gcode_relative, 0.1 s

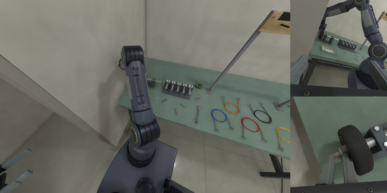R 373 -693 893, -13 -53 -84, -97 25 -1, 13. L 407 90 1082, -25 -97 -7, -91 21 35, 110. Camera 3 -69 1509, 25 -55 -80, -91 -41 0

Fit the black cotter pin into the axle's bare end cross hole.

T1 G91 G1 X1.5 Y3.0 Z5.9
